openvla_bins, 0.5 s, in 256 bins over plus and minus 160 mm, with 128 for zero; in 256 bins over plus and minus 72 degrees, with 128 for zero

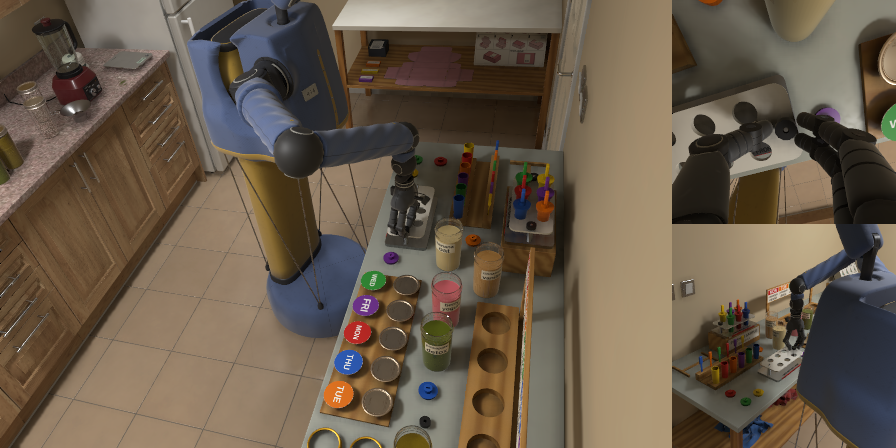R 233 8 1888, 10 73 68, -58 60 -55, 30, tips 0 -27 177, 15 26 179, -15 26 178. Base. Camera 1397, -11 -73 -68

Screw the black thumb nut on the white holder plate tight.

126 128 128 119 61 66 50 128 128 128 128 128 128 128 128 128 128 128 128
